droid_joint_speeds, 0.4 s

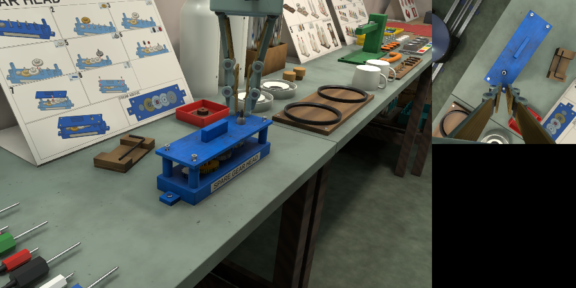R joints -12 58 94 0 28 -106, 843 181 91, 0 0 -100, 89 47 0, 14. Torso joints 233. Base. Camera 464 774 331, 53 -73 -42, -80 -60 4

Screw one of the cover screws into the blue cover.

[-0.01, 0.00, 0.01, -0.02, -0.02, -1.50, 0.92, 0.000, 0.000, 0.000, 0.000]
